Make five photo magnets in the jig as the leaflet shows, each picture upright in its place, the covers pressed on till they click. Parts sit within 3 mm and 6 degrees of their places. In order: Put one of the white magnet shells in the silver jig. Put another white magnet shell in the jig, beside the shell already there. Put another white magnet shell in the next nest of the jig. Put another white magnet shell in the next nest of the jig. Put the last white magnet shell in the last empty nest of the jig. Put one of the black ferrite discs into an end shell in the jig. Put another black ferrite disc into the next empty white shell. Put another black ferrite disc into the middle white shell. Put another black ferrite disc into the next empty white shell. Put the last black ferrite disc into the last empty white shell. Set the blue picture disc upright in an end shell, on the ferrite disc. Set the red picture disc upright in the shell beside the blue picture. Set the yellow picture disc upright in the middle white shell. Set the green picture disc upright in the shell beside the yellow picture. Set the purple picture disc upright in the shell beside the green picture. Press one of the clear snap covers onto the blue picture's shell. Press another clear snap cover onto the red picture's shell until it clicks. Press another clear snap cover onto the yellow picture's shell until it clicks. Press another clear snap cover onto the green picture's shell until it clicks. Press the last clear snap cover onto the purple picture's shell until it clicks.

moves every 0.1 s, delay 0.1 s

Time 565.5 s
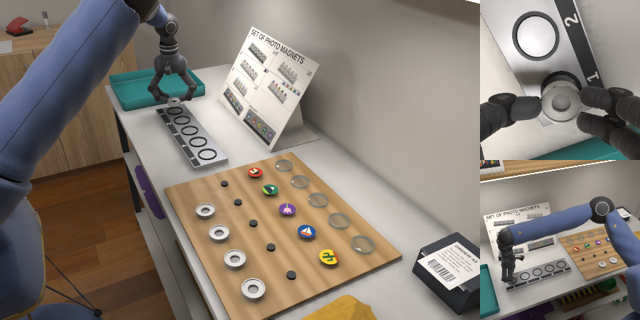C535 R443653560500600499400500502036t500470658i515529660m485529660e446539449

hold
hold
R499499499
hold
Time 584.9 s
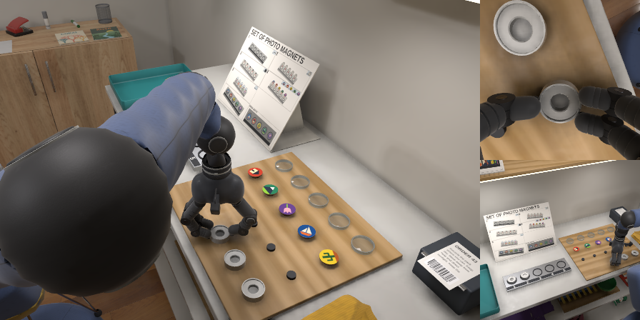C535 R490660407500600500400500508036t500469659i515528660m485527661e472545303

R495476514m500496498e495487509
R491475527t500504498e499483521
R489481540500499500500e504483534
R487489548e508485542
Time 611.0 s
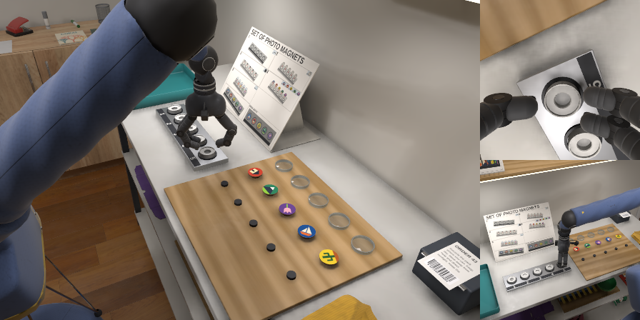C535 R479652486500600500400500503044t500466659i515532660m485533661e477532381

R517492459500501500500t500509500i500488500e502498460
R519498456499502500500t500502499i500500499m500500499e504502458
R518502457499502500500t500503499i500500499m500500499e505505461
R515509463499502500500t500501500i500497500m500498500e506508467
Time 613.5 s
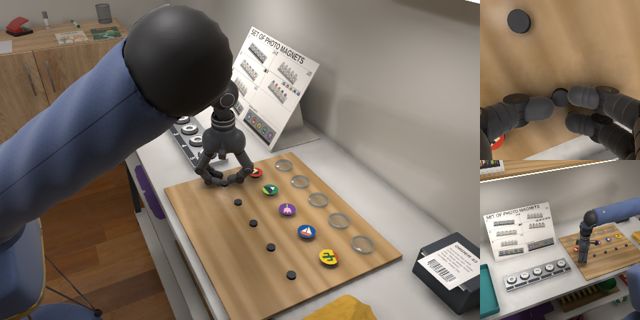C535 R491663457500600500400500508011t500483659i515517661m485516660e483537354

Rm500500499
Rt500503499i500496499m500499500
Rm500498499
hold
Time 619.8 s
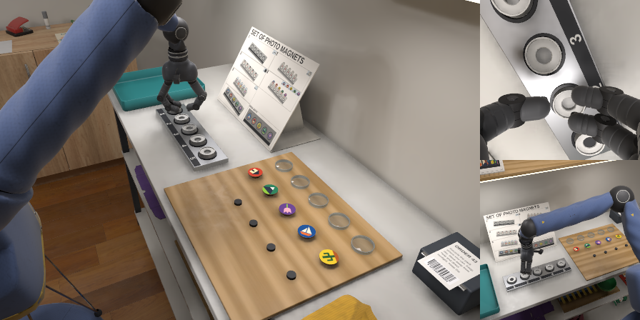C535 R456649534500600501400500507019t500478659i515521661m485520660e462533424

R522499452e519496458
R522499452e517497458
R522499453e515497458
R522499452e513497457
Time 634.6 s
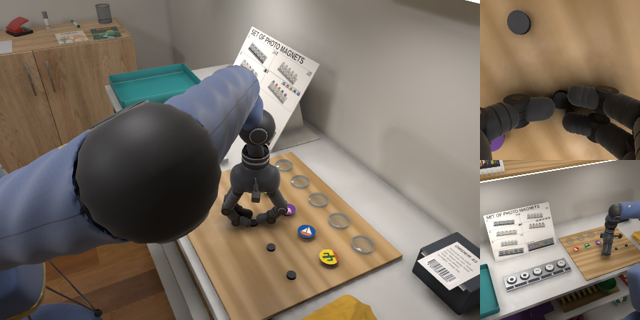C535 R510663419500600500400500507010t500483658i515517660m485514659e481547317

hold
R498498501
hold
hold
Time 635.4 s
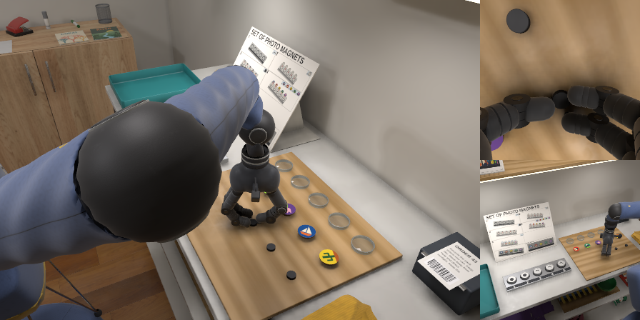C535 R510663419500600500400500507009t500483658i515517660m485513659e481547317

R496478506e494490503
R491473517e494484512
R485474529e497484523
R480481539e502487531
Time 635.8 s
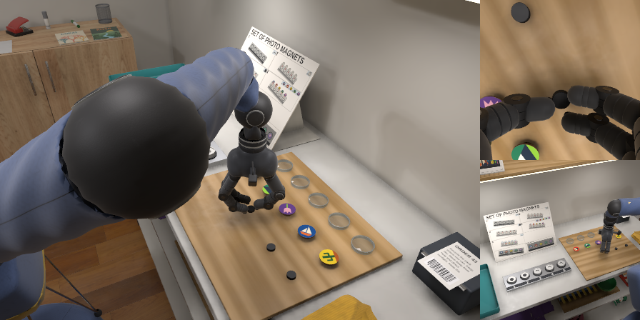C535 R508653424500600500400500507009t500483658i515517660m485513659e478542319

R478489544e504490537
R478494546e505492539
R476496547e506495540
R477497546e505496539
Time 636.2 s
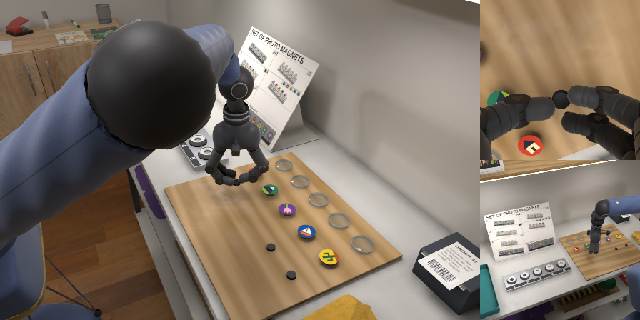C535 R498649444500600499400500507009t500483658i515517660m485513659e479536336

R477498546e504497540
R477499546e503498540
R477499547e502499542
R477499546e501500542
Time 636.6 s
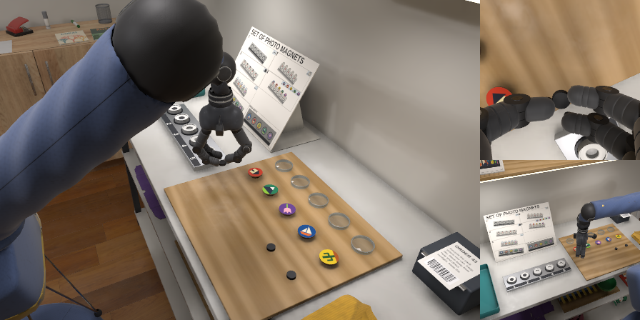C535 R489649464500600499400500507009t500483658i515517660m485513659e480533355

R477499546e500501542
R477498546e498501542
R476499547e496502543
R477499546e495503542
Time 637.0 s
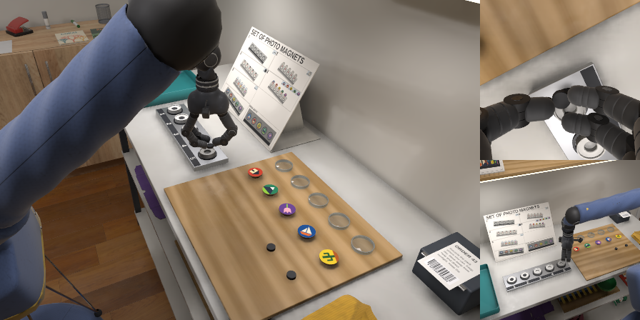C535 R479649485500600499400500507009t500483658i515517660m485513659e479532376

R477498546e493504543
R477498546e492504543
R477500546e490505543
R477500547e488505544
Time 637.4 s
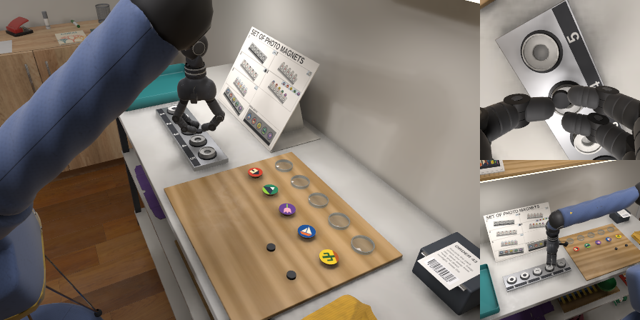C535 R470649505500600499400500507009t500483658i515517660m485513659e475533396

R478502544e489507541
R481506538501499500500e491509536
R486511527
R493513514
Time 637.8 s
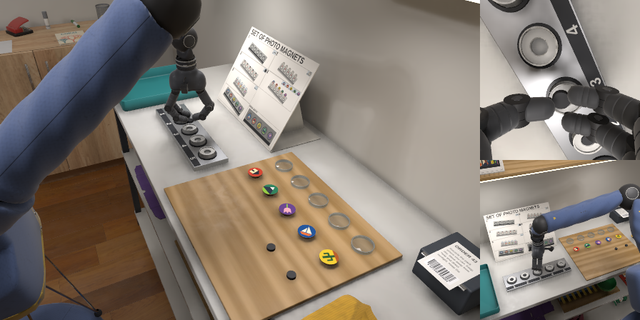C535 R461651524500600499400500507009t500483658i515517660m485513659e469535415

R497509505
R498503501
hold
R499499500
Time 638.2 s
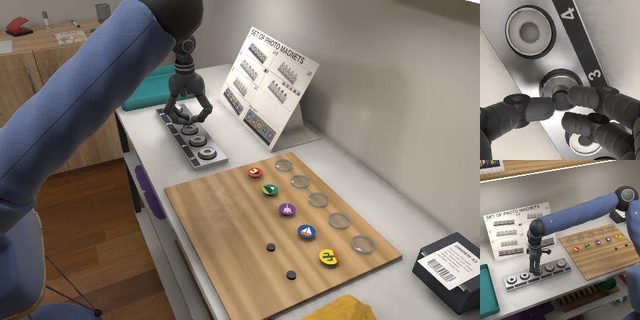C535 R460655526500600500400500507009t500483658i515517660m485513659e470538419

hold
hold
R499503500
R498507500
R499507501
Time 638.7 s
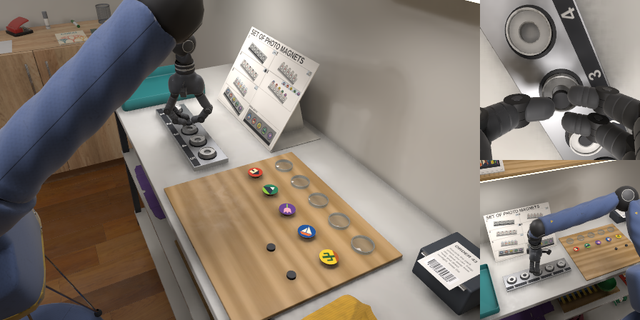C535 R460655526500600500400500507009t500483658i515517660m485513659e470538419

R499505501t500502499i500497499
Rt500501500i500499500
Rt500499500i500501500m500501500
Rt500497500i500502500m500503500
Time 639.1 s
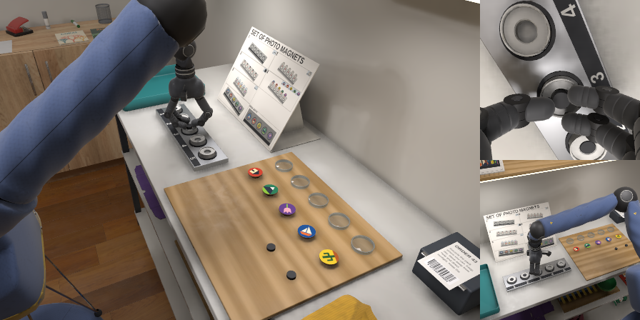C535 R460658526500600500400500507009t500483658i515517661m485513659e471540419

Rt500495500i500504500m500506500
Ri500503500m500506501
hold
hold
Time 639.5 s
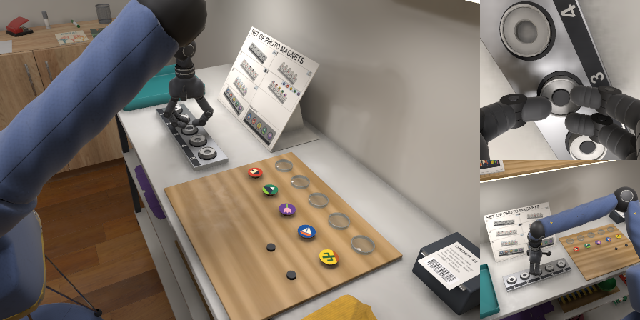C535 R460658526500600500400500507017t500479659i515520661m485517659e471540419

hold
Rm500501500
Ri500500499
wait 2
R499491500
R500482497
R506479485
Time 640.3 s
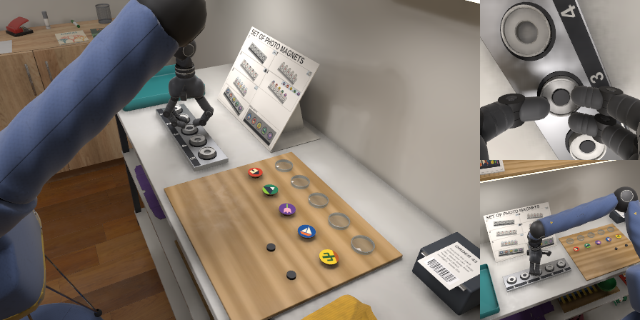C535 R460657526500600500400500507019t500478658i515520660m485520660e471539419

R513481471e505488471
R518487459e509490461
R521494454e514495456
R523498451e515498455
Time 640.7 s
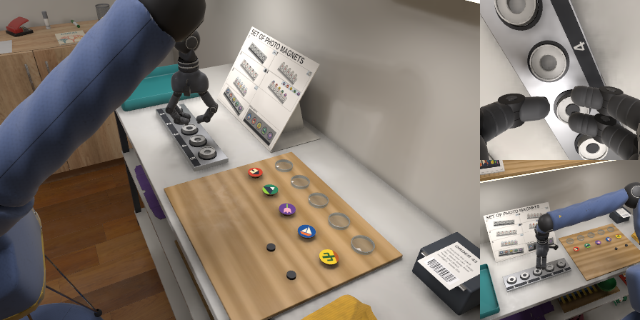C535 R466649514500600501400500507019t500478658i515520660m485520660e472534406

R523498451e513499455
R522499452e511500455
R522499452e510501455
R522499452499501500500e508502456
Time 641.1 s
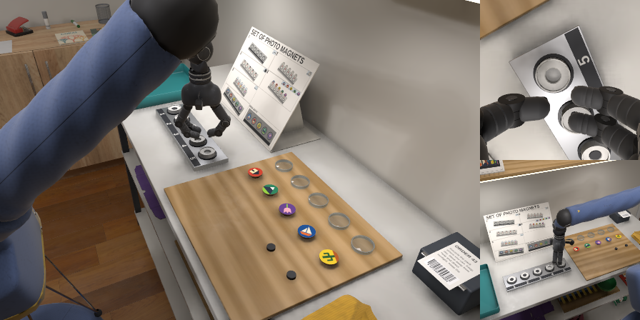C535 R476649492500600501400500507019t500478658i515520660m485520660e478533384

R522499451e506502454
R522499451e504503454
R523499451e503504455
R523499452e501504456
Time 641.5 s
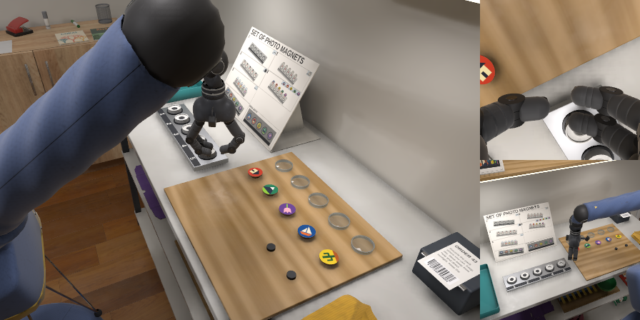C535 R486649470500600501400500507019t500478658i515520660m485520660e481534362

R522498453e500505457
R522499452e499507457
R522499451e497507457
R522499452e496508458
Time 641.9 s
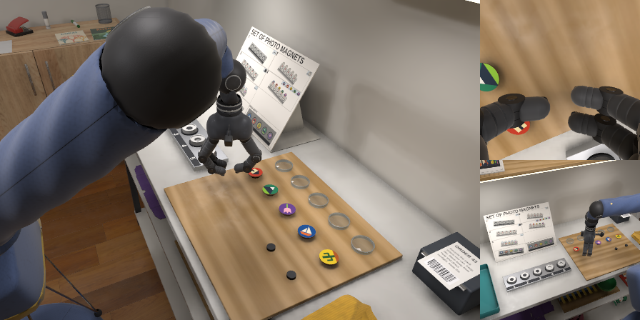C535 R497649448500600501400499507019t500478658i515520660m485520660e480536341

R523498452e495509459
R523498451e494510460
R522499452499500499500e493510461
R522500451e492511462
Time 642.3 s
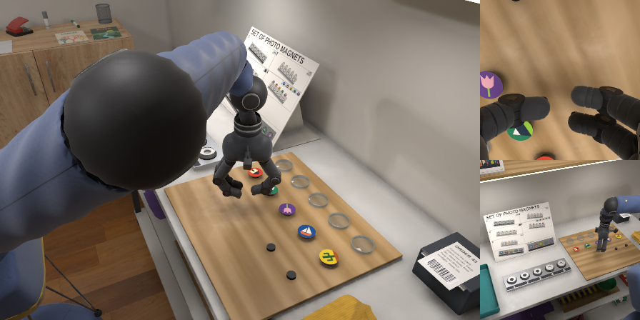C535 R507649426499600501400499507019t500478658i515520660m485520660e477540322

R522503452e493513465
R520508458e496515470
R516513467e499515478
R509515480
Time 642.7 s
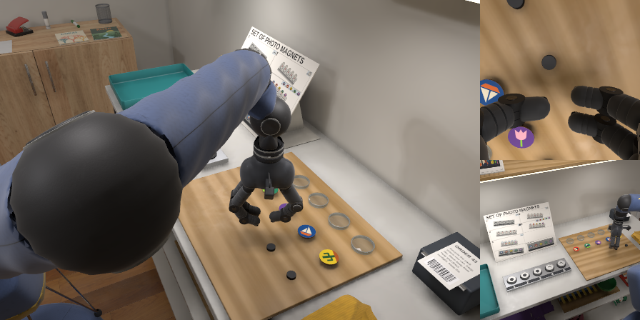C535 R516651406500600501400500507019t500478658i515520660m485520660e474545305

R503513493
R499507499
hold
R499498501
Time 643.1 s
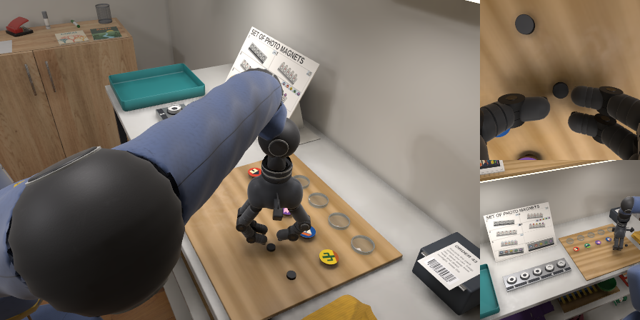C535 R519657400500600500400500507019t500478658i515520660m485520660e474549302

hold
hold
hold
R499506500
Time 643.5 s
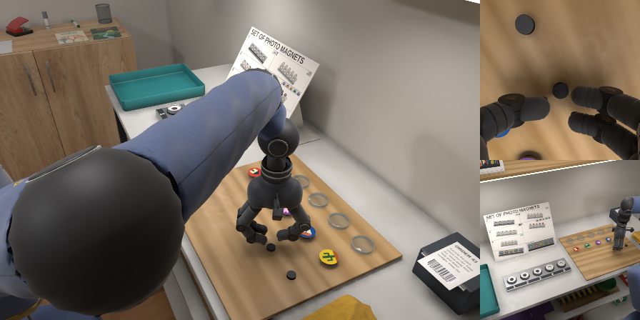C535 R519657400500600500400500507019t500478658i515520660m485520660e474549302

R499513500
R499512501
R498507501
hold
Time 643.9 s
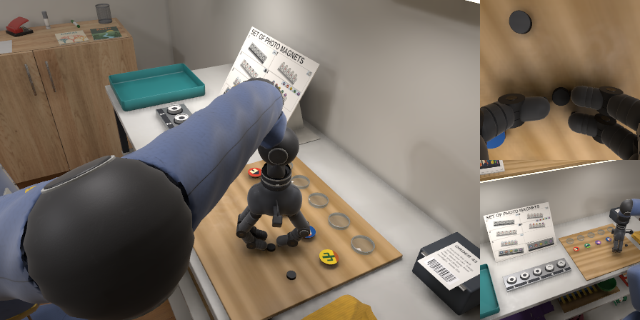C535 R519662400500600500400500507019t500478658i515520660m485520660e476551302

hold
hold
Rt500505500i500495500m500495500
hold
Rt500505500m500495500
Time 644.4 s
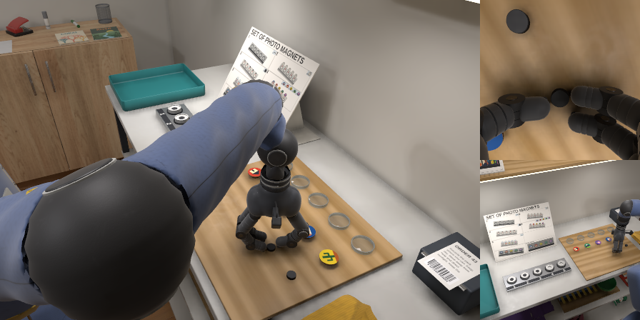C535 R519663400500600500400500507018t500479658i515520660m485519660e476552302

Rt500504500i500496500m500497500
Rt500500499i500499499m500500499
Rt500501498i500498498m500499499
hold
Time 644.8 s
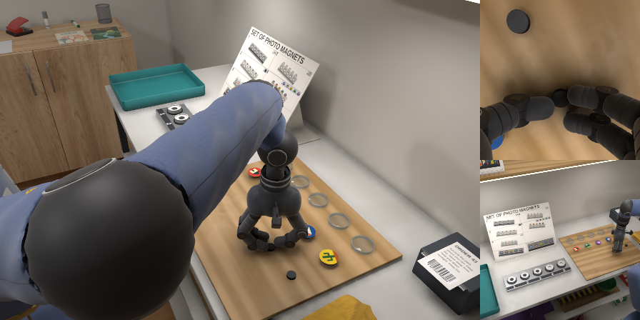C535 R519662400500600500400500507010t500483659i515517661m485514660e476552302

Rt500503499i500496499m500498500
hold
hold
R499490501
